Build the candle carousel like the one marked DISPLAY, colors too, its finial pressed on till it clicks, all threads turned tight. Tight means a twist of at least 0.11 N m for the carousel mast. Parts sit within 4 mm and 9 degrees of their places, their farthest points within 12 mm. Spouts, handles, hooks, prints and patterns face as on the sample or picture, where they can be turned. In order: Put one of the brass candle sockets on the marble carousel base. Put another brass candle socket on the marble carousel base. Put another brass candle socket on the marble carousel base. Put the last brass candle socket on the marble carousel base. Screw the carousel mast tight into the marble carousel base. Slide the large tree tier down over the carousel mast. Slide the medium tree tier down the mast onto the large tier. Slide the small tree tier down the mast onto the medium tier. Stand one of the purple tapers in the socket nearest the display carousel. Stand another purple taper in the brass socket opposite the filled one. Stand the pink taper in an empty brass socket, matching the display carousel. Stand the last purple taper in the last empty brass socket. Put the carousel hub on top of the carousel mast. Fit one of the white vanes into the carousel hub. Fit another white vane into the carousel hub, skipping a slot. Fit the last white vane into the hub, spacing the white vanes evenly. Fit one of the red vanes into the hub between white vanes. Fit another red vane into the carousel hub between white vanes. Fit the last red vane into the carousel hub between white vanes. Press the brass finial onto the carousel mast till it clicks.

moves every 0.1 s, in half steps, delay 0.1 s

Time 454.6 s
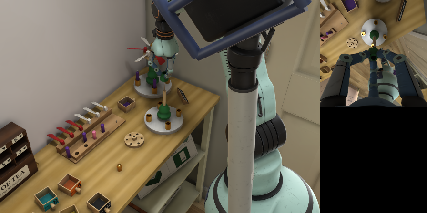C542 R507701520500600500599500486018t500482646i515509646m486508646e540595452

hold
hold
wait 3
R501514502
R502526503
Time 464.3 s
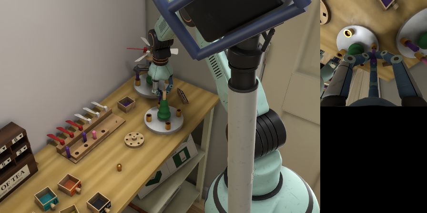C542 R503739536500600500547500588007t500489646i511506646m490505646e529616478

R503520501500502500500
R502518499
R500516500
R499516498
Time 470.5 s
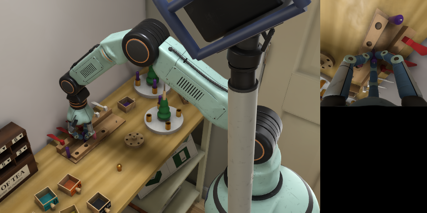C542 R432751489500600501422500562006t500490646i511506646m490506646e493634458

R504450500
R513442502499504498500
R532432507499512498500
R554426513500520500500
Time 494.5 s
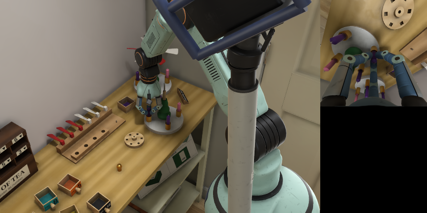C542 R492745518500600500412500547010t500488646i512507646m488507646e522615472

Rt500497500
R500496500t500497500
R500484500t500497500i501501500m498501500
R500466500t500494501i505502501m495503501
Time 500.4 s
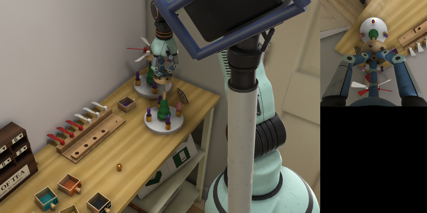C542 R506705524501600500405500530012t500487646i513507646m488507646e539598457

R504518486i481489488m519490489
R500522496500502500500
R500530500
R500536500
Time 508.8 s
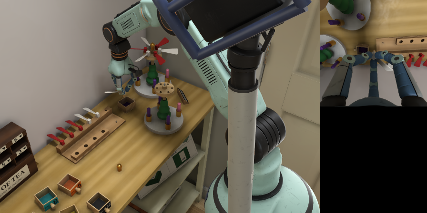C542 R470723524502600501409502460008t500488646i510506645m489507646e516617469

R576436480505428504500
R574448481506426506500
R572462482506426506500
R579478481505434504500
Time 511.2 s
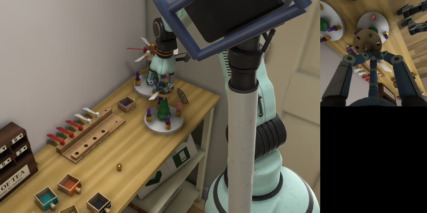C542 R503715515493600506483505402008t500488646i509506645m489506646e539596453

R503524501
hold
hold
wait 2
R501510502t500512494i485491491m518490490
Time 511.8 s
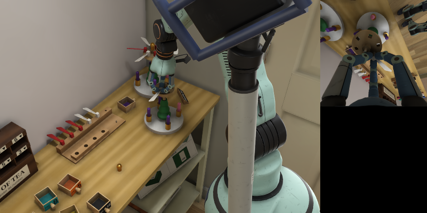C542 R504716515493600506483505402007t500489645i509506644m488506646e538596454

R501502502t500500501i499500500m501500500
R500502500t500498500i502501500m499501500
R500502500t500498499m498501499
R499502498m499500499
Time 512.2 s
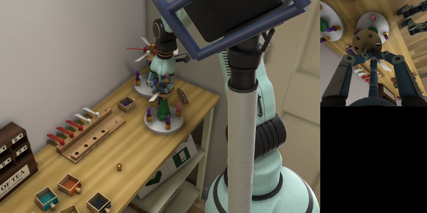C542 R504715515493600506483505402012t500487645i511508645m487508647e538596453

R498500497
hold
hold
hold
Ri500501500
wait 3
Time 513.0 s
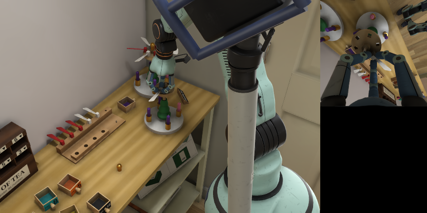C542 R503715515493600506483505402014t500485645i512508645m486508646e538596453

R499498498
R499492498
R499480498t500501500
R495472498500502500500t500499500i501501500m498501500
R475474500497516499500t500499500m497502500
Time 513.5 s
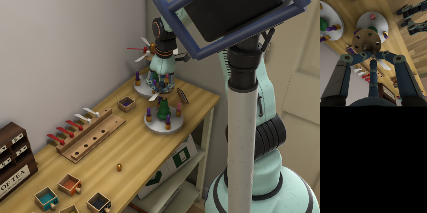C542 R503713515493600506483505402014t500485645i511508645m486508646e539595452

R450480505497534499500t500497501i503501501
R426496507497546499500t500497501i504501501
R413514508496552498500i504501501
R413532508496562498500i503501501
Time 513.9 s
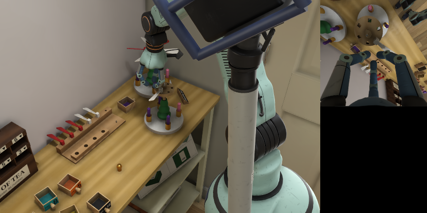C542 R493709515495600506462503408020t500483646i514509645m483510646e536597453

R419544507496570498500t500499500
R422552505496570498500i501500501
R421558506498570497500
R422562508498568497500
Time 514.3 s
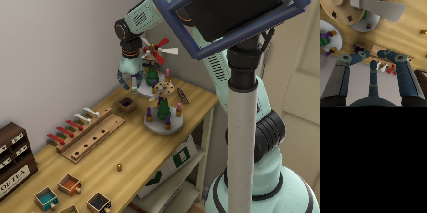C542 R475718517500600504423502437023t500481646i517510646m483510646e523607461

R422560508498566497500
R421560506498566497500
R421558506498566497500
R423558507498564497500
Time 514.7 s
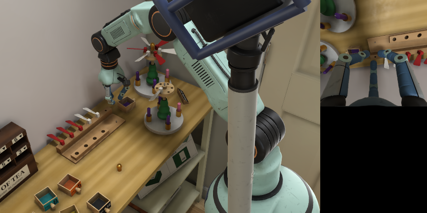C542 R458731518505600500402505482023t500481646i517510647m483510646e509622468

R430554506498560497500
R447540505498546497500
R467524503499528498500
R485512502500514500500
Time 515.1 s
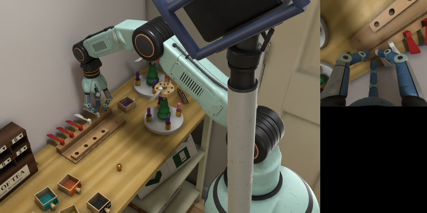C542 R443742519508600496404509525023t500481646i517510647m483510646e498640473

hold
hold
hold
hold
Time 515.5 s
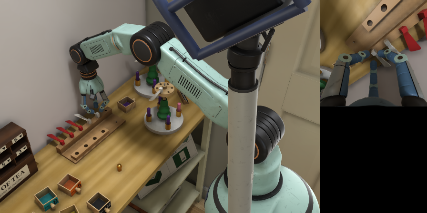C542 R441744519508600495405509531023t500481646i517510647m483510646e497643473

R499514503
R499528503t500504500i495497500m504498500
R499530503
R501522502t500504500i495497500m504498500
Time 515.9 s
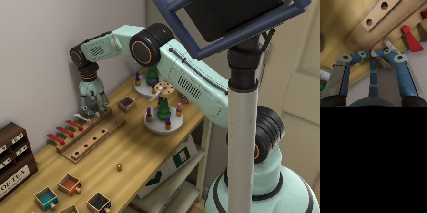C542 R441747520507600495405509531021t500482646i516509647m484509646e496645474

R500512500t500504501i495497500m504498500
R500504500t500504501i495497500m504498500
Rt500499500i499500499m502499500
Rt500503498i495497497m504497498
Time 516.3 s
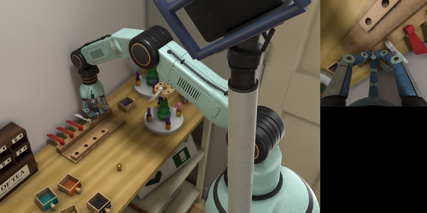C542 R441750520507600495405508531012t500486647i511506648m487507647e496647474

Rt500505497i493496496m506497497
Rt500505498i495497497m505497497
Ri494497497
Rt500504498i495498497
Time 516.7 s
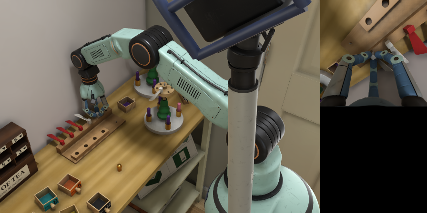C542 R441750520507600495405508531011t500486647i511506647m488507647e496647474

R500498500t500503498i496498498m504498498
R500490500
R500480500
R500472500t500503499
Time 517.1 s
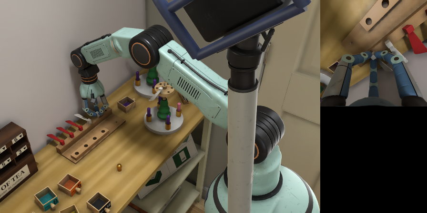C542 R441749520507600495405508531011t500486646i511506647m488507647e496647474

R500472500
R500482500
hold
hold
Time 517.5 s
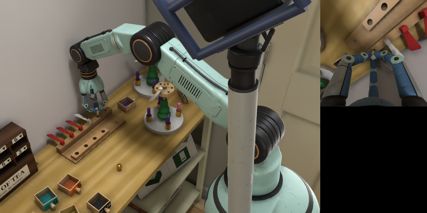C542 R441744520507600495405508531011t500486646i511506647m488507647e497644473

hold
R504490500500504500500t500508497i491495495m510495495
R514476497500512500500t500514493i483490490m517490489
R535456492497532499500t500518490i477487484m523487484
R556442489496550498500
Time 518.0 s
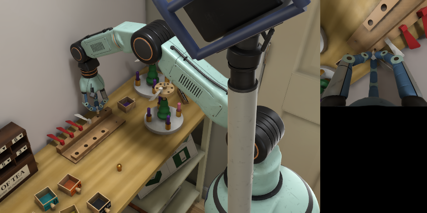C542 R442741520507600495407508535009t500487646i510506646m488507646e498641473

R567434488498562497500
R570432486498566497500t500519489i476487482m525485481
R570430486497564495500t500521487i473485479m528483478
R573428486497566495500t500524485i471484476m530482475
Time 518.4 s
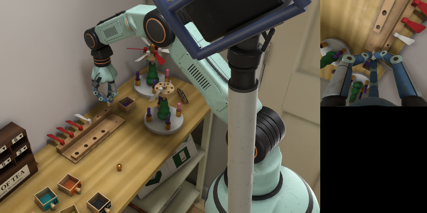C542 R456728517505599491430510571008t500488646i510505646m489507646e508624470

R573430486497566495500
R570430486496566493500t500523485
R571430487496566493500
R571430487498566492500
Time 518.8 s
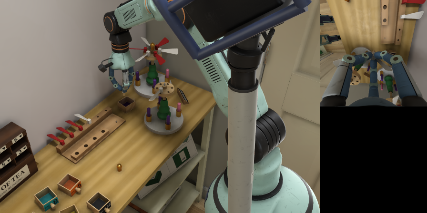C542 R471712514502599487473513595008t500488646i509505646m489507646e521610464

R571434487500568491500
R572440489500572491500
R571456496499574489500
R573474507499576489500
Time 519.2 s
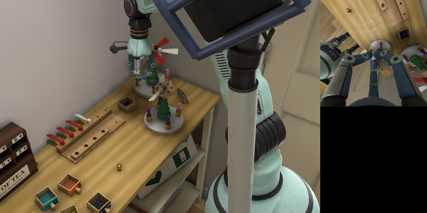C542 R487698511499599486526514596008t500488645i509505646m489507646e533599455

R576506521499576489500
R578532532499572489500
R570550538500566488500i471485477m530481474
R557556539501560490500
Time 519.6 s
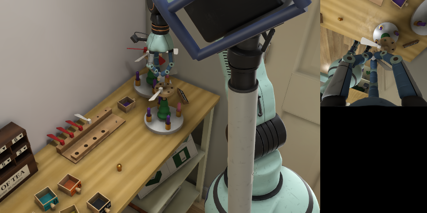C542 R504698515498599485574512566008t500488645i509505646m489507646e539596455

R540546530502544492500
R526528517502528495500
R511514507t500520487i473487480m528483477
R504504502502504499500t500516491i479490486m523486483
